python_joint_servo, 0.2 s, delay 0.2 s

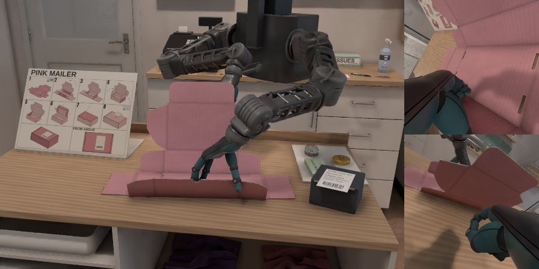R joints 72 5 -82 115 35 -99 80, 382 144 122, 6 2 -100, 94 33 6, 0, tips 32 78 94, 29 110 122, 5 41 64, -10 38 59. L joints 70 47 -63 49 96 -69 -82, 685 437 48, 21 22 -95, -33 93 15, 96, tips 14 13 123, 21 -106 124, 4 -106 125, -12 -107 122. Torso joints 322. Base. Camera 1341 1161 547, -60 -72 -34, -77 64 0
right.servo_j([1.251, 0.081, -1.428, 2.004, 0.610, -1.728, 1.389])
right.gripper.move(0.000)
right.move_thumb(0.032, 0.078, 0.094)
right.move_index(0.029, 0.110, 0.122)
right.move_middle(0.005, 0.041, 0.064)
right.move_ring(-0.010, 0.038, 0.059)
left.servo_j([1.216, 0.812, -1.102, 0.864, 1.683, -1.199, -1.432])
left.gripper.move(0.096)
left.move_thumb(0.014, 0.013, 0.123)
left.move_index(0.021, -0.106, 0.124)
left.move_middle(0.004, -0.106, 0.125)
left.move_ring(-0.012, -0.107, 0.122)
torso.move(0.322)
base.move(0.000, 0.000, 0.000)

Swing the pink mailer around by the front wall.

right.servo_j([1.250, 0.081, -1.428, 2.006, 0.610, -1.729, 1.390])
right.move_index(0.029, 0.109, 0.122)
right.move_middle(0.005, 0.040, 0.065)
left.servo_j([1.147, 0.960, -1.121, 1.170, 1.578, -1.047, -1.029])
left.move_thumb(0.015, 0.012, 0.123)
left.move_index(0.021, -0.106, 0.125)
left.move_middle(0.004, -0.107, 0.125)
